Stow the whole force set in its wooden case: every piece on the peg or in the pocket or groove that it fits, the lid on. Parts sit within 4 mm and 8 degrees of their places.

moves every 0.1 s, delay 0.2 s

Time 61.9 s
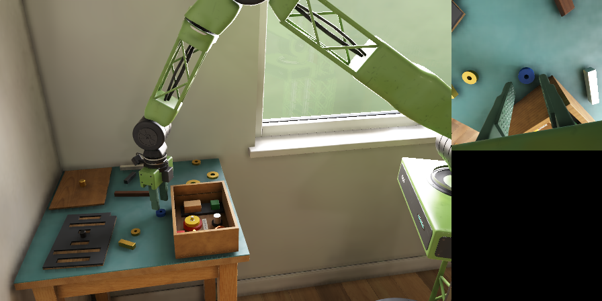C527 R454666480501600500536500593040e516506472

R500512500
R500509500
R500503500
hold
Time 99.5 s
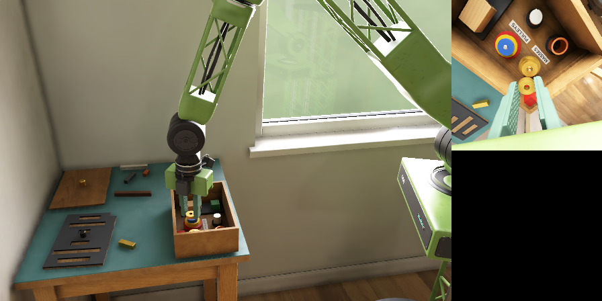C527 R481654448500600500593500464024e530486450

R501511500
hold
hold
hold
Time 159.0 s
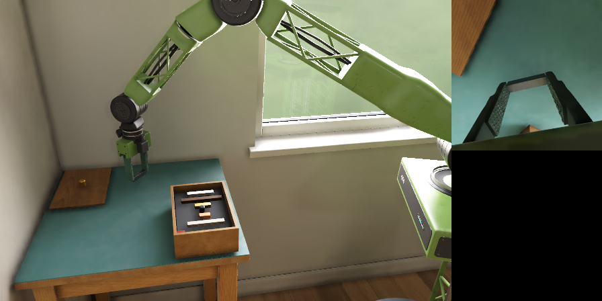C527 R434656514499600500554500584061e516511491

R530483463499511499500
R531484462499511499500
R531485463500512500500
R531486462500512500500
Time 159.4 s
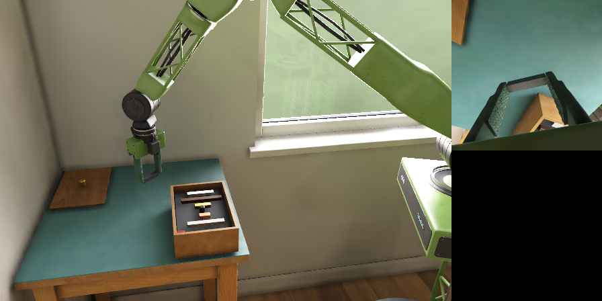C527 R447649497500600500569500573061e523497480

R531487462500511499500
R531489462500511499500
R532490461499512500500
R532492461499512500500
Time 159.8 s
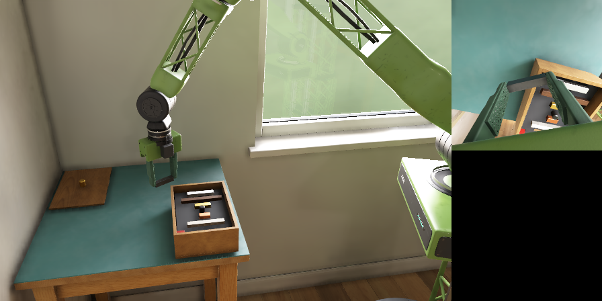C527 R461643480500600501581500559061e531486469

R531495461500512499500
R532498461500513499500
R532501462500513500500
R530508464500513500500
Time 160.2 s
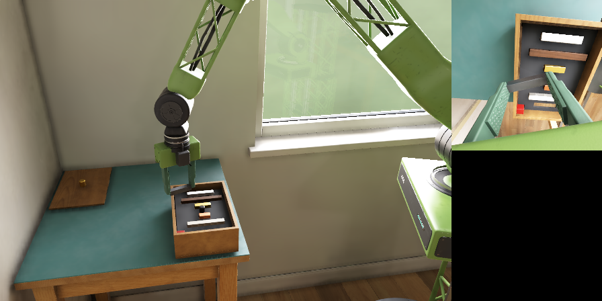C527 R475640462500600501590500543061e537478458

R527514466499512499500
R521521474499511499500
R515525482500510500500
R508525490500507500500
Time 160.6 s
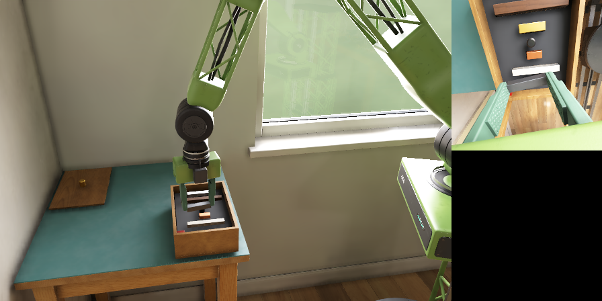C527 R487645446500600500597500524061e538478448

R504519495500504500500
R501510499
hold
hold
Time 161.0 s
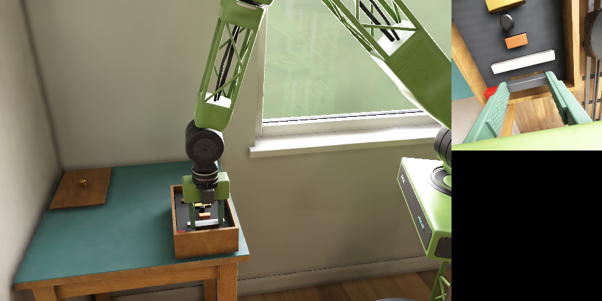C527 R491654442500600500599500515061e533484445

hold
R500500500
R500501500
R500502500
R500503500
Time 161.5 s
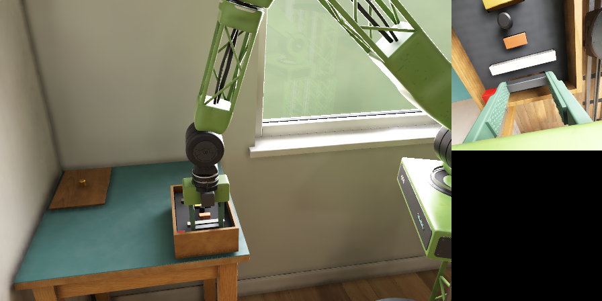C527 R490655442500600500599500515061e532484445

R501504500
R500504500
R500504500
R500503500
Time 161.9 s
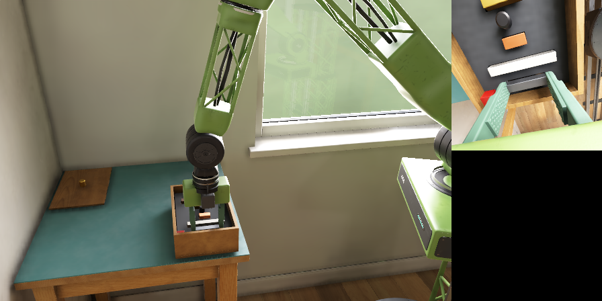C527 R491656442500600500599500515061e531485445

hold
R500500500
hold
hold
hold
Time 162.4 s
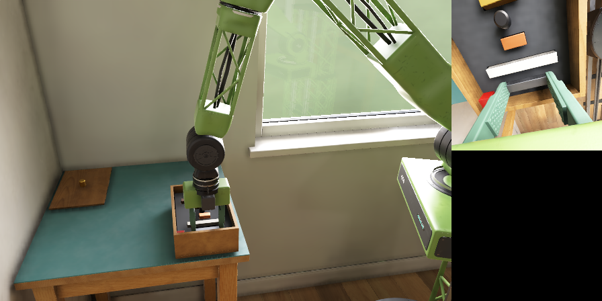C527 R491657442500600500599500515061e531485445

hold
hold
R500500500500500500510
R500500500500500500506
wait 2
R500495500
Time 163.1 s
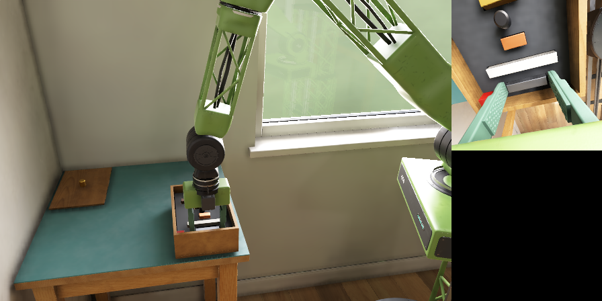C527 R491657442500600500599500515067e531485445

R500486500
R496480503
R489481508
R479487514
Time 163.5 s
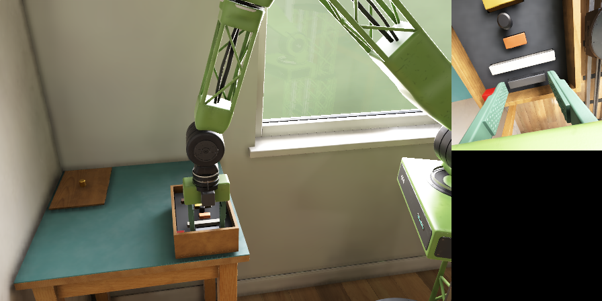C527 R490652443500600500599500515067e534482446

R468492521
R461495526
R459497529
R458498529
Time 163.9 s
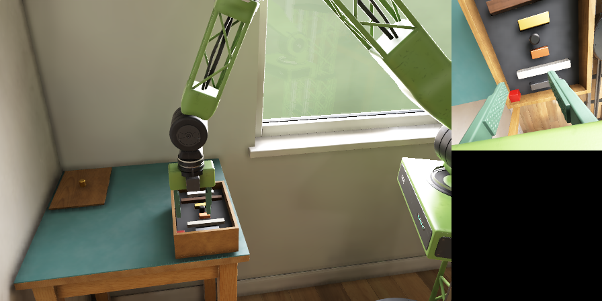C527 R477647452500600500599500515067e533483453

R457499529
R457500528
R457501529
R457501529
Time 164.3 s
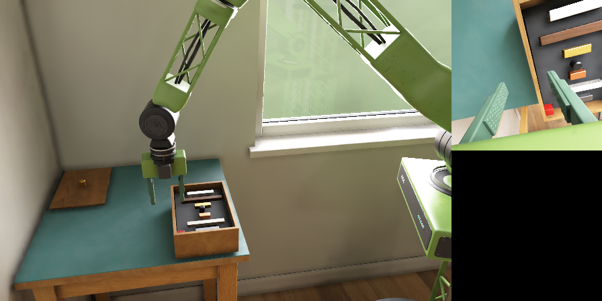C527 R458647465501600500599499515067e527490461

R457502529
R457502529500500501463
R457503529
R457503529
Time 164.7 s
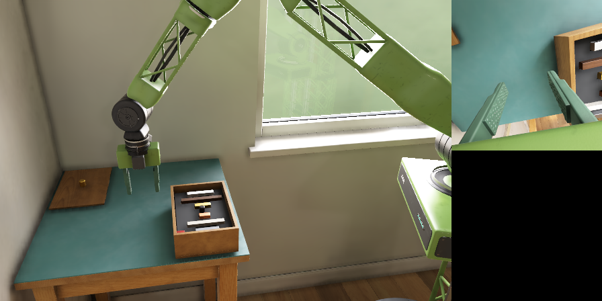C527 R439647478500600500599500515067e519501470

R457504529
R457505529
R457505528
R457506529
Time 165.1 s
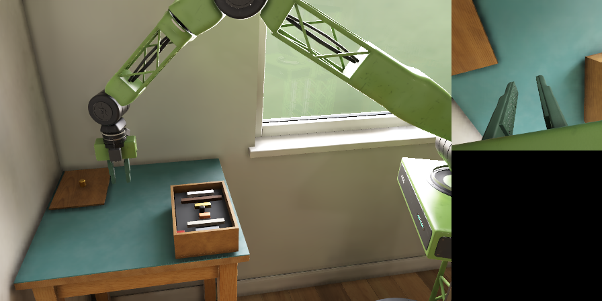C527 R420649492500600500599500515030e511515478

R457507529
R457509528
R458511528
R460512527
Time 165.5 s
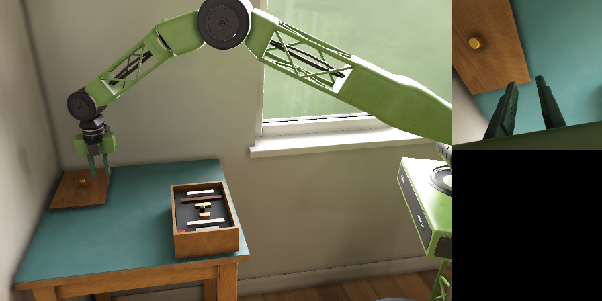C527 R401651505500600500599500515030e502535485

R465514523
R471515519
R480516513
R488515508
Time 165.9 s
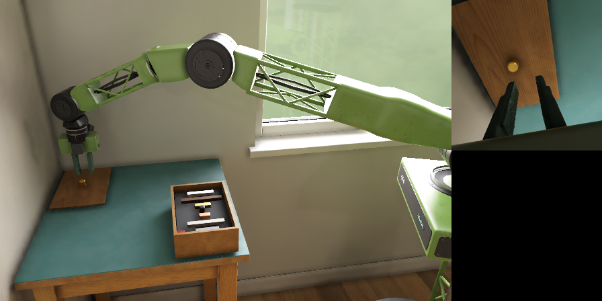C527 R386657516500600500599500515030e494561491

R494508503
hold
hold
hold
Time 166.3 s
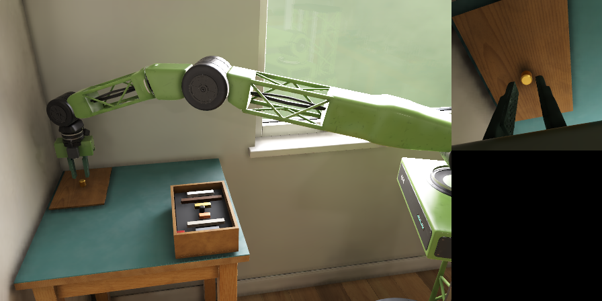C527 R383661518500600500599500515030e493570493

R500506500
R500512500
R500517500
R500517500
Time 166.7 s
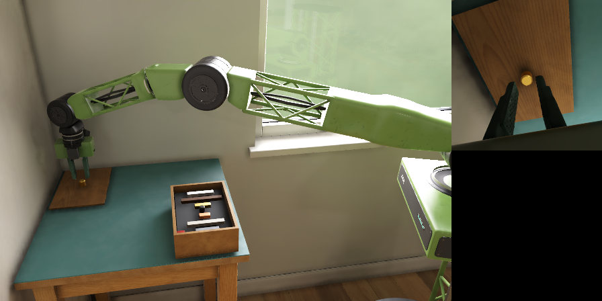C527 R383663518500600500599500515030e492572493

R500514500
R500510500
hold
hold
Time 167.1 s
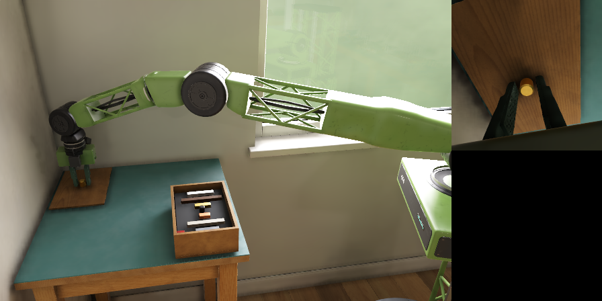C527 R383670518500600500599500515030e492575493

R500500500500500500470
hold
hold
hold
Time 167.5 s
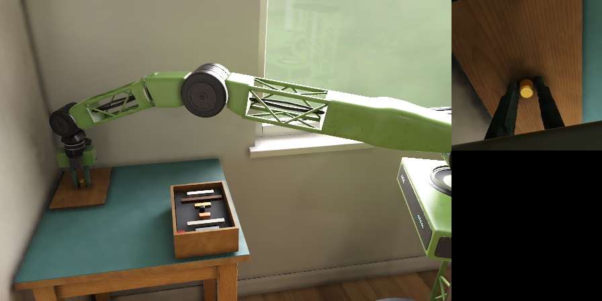C527 R383670518500600500599500515020e492575493

hold
hold
hold
hold
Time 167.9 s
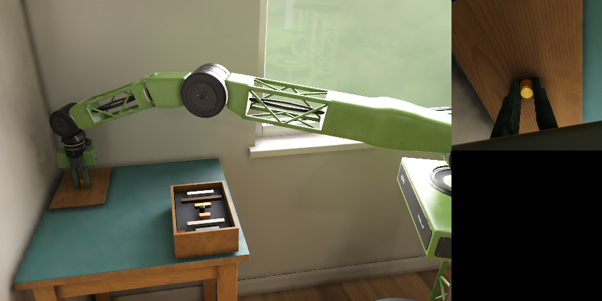C527 R383670518500600500599500515019e492575493

R506491497
R512482494
R522476489
R530478485
R537477482
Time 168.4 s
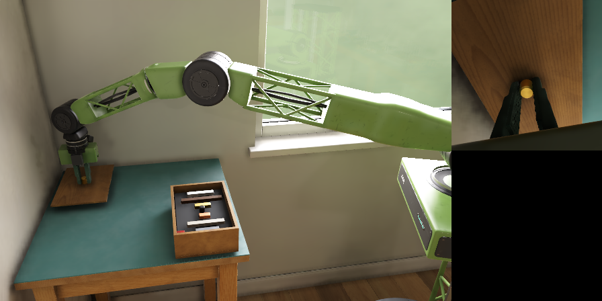C527 R388664515499600500599500515019e494560491

R541478480
R544482478
R545483477
R545484477
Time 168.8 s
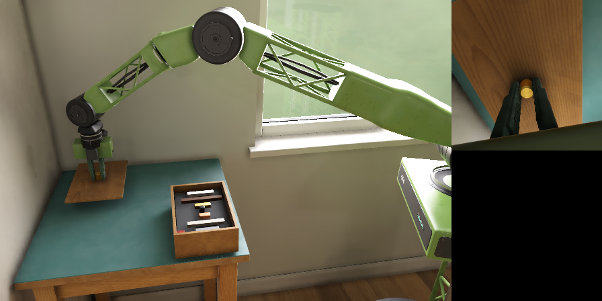C527 R406656506499600500599501515019e503532486

R545486477
R545487477
R546488478
R546489477
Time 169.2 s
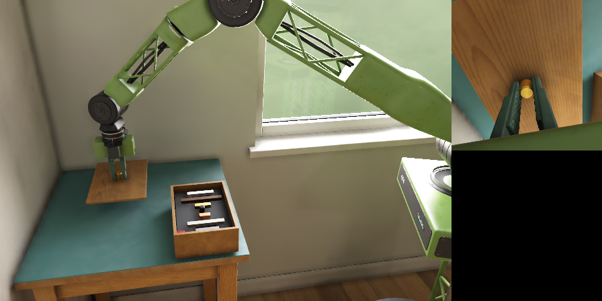C527 R426650495499600500599501515019e513511480

R546490476
R546490476
R546491477
R546493477
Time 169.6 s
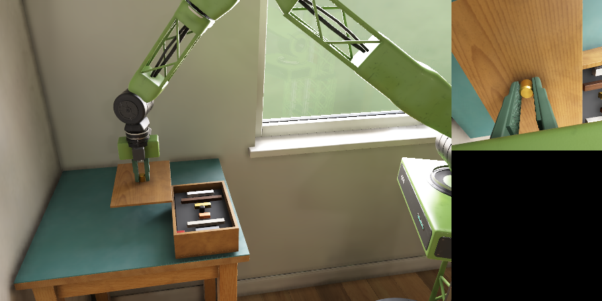C527 R446646485499600500599501515019e523496474

R546495477
R546496477
R546497477
R543501477
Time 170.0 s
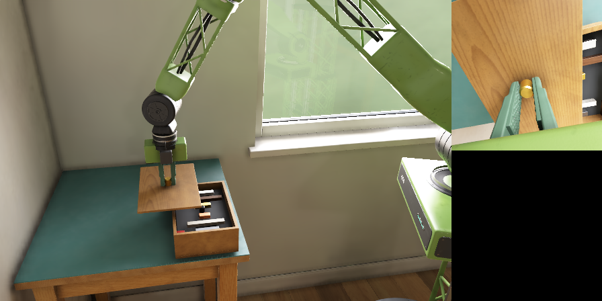C527 R467644474499600500599501515019e532484467

R540505480
R530509485
R518511491
R508509496
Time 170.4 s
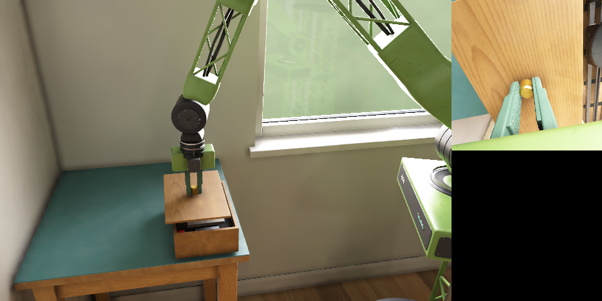C527 R484646465499600500599501515019e537479462

hold
R501499500
hold
hold
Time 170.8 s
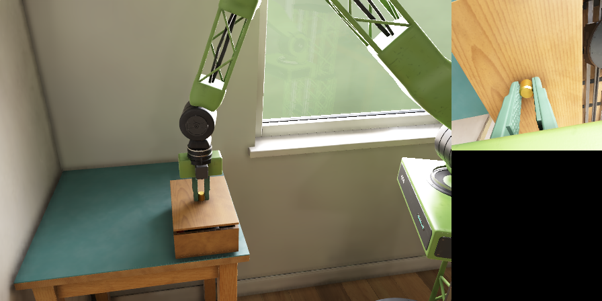C527 R486648464500600500599500515019e535480461

R500500499
R500502499
R500503499
R500503500
R500503500
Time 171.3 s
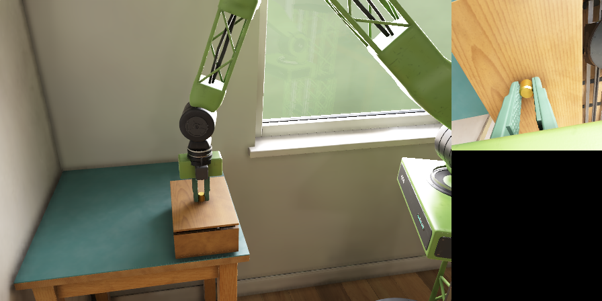C527 R486649464500600500599500515019e535481461

R500504500
R500504500
R500503500
R500503500
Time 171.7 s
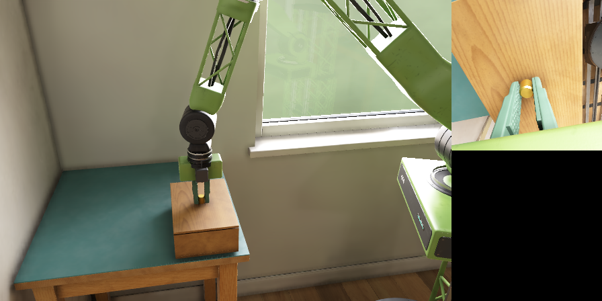C527 R486651464500600500599500515019e534482461

R500499500
hold
hold
hold
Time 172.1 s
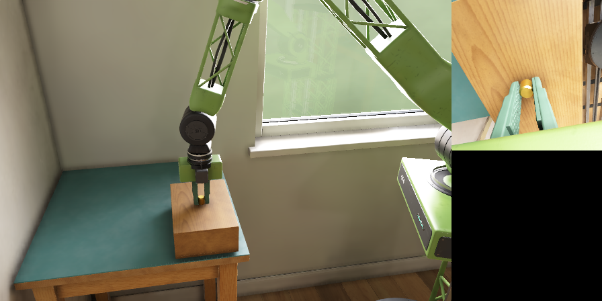C527 R486651464500600500599500515019e533482461

hold
hold
R500500500500500500510
R500500500500500500507
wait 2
R500499500
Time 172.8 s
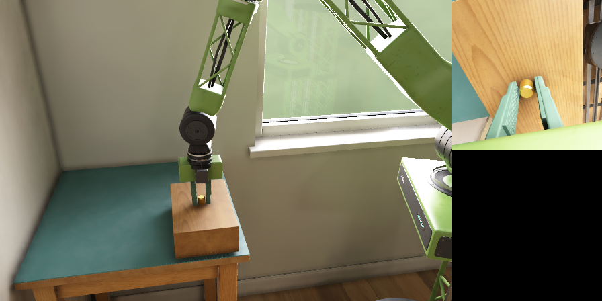C527 R486651464500600500599500515026e533482461

R501490500
R502479500500500500540
R505467499500500500540
R509459499500500500540
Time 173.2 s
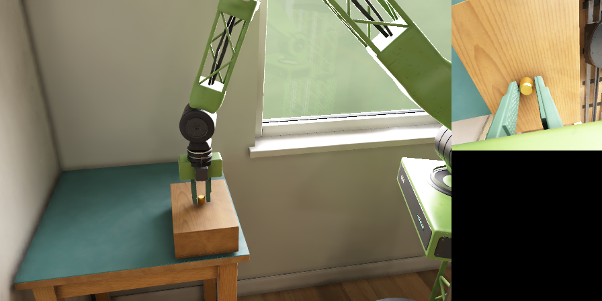C527 R486647464500600500599500515029e537479461

R517459499500500500539
R522466499
R522478499
R519487499
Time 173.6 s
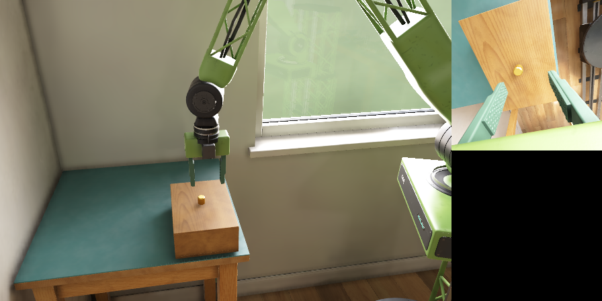C527 R493630463499600500599501515080e551466460

R511494499
hold
hold
hold
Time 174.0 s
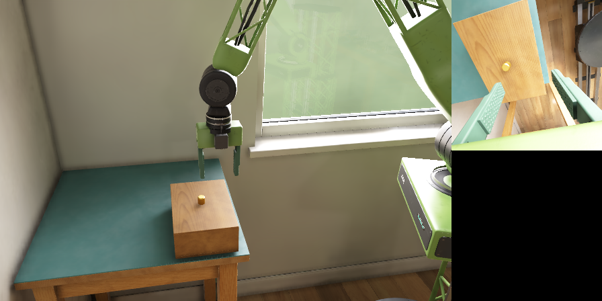C527 R499626463500600500599500515080e556462460

hold
hold
hold
hold
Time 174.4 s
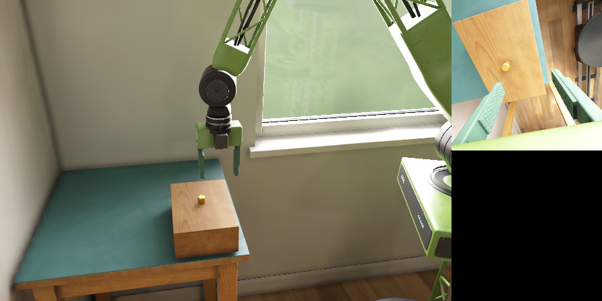C527 R499626463500600500599500515080e556463460

hold
hold
hold
hold
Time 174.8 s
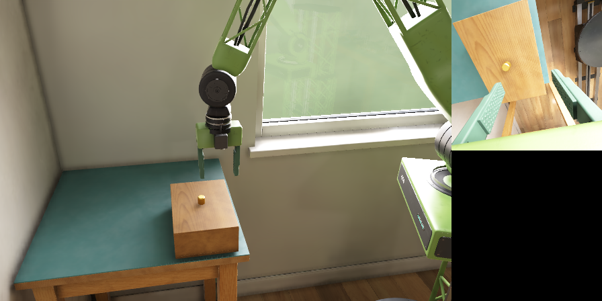C527 R499626463500600500599500515080e556463460

done
